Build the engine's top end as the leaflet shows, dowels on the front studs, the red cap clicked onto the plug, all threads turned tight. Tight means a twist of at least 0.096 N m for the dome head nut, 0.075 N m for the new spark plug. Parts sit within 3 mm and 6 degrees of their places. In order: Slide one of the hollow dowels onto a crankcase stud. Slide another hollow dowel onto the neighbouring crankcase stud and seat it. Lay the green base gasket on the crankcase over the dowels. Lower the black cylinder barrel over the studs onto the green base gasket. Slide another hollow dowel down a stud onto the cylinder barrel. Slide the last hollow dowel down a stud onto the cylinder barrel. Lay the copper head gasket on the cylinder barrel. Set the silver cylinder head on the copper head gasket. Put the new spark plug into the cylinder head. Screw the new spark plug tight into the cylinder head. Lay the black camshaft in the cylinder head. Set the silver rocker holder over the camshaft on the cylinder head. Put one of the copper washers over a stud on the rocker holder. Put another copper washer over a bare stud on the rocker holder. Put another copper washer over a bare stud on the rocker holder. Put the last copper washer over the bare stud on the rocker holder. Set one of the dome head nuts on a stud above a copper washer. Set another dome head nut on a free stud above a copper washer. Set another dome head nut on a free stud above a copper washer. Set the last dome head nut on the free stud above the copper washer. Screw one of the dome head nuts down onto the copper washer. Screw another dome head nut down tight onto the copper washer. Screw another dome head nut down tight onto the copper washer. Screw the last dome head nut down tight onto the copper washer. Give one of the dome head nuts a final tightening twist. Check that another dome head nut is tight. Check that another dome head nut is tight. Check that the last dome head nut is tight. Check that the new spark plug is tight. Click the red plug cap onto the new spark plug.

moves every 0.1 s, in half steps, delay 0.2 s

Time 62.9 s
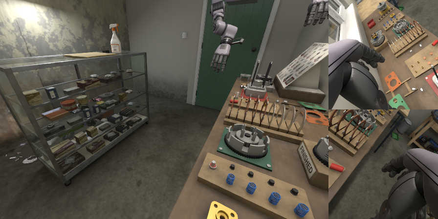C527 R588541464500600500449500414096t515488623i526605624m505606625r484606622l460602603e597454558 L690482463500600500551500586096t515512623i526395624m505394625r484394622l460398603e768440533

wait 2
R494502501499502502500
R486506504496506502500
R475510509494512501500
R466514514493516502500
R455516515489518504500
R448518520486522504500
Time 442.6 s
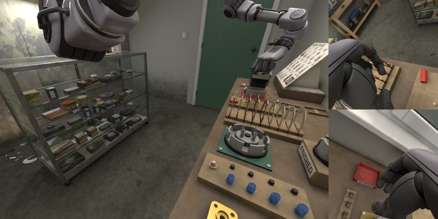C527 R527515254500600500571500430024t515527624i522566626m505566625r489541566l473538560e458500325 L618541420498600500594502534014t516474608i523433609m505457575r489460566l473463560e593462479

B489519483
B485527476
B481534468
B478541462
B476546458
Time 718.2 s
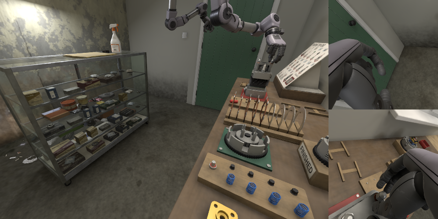C527 R658528460500600500510500401025t514526624i522566626m505567625r489541560l472540554e576473474 L606488634500600500406500467013t515473609i523434610m505457574r489460566l473463559e514472600

R498500499501384498500m500498500l500499503
R498500499501384498500l500499502
R498500499503384499500
R498500499503382499500
R498498499503384499500
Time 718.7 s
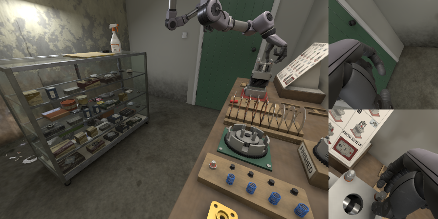C527 R657528460499600500596501473025t515527624i522566626m505567625r489540566l473538559e554471451 L605488634500600500406500467013t515473609i523434610m505457574r489460566l473463559e514472600

R498498499503390499500
R501500498502394501500
R501500498502394501500
R501498498502392501500
R499498497504390502500
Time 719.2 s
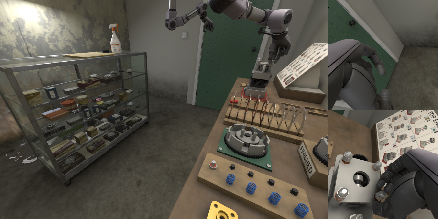C527 R656529460500600499573501569025t515527624i522566626m505567625r489540566l473538559e563460427 L605488634500600500406500467013t515473609i523434610m505457574r489460566l473463559e514472600

R501498498503388503500
R503496499501380503500
R502496501501382503500
R499498502503394503500
R499496502500412504500
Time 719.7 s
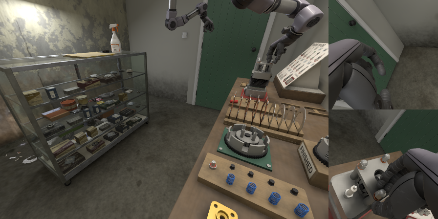C527 R657529459502600499476501597024t515527624i522566626m505567625r489540566l473538559e588459435 L605488634500600500406500467013t515473609i523434610m505457574r489460566l473463559e514472599

R499496502500444504500
R499498502500476504500
R498500499499494502500
hold
Rt500501500i500498500m500499500
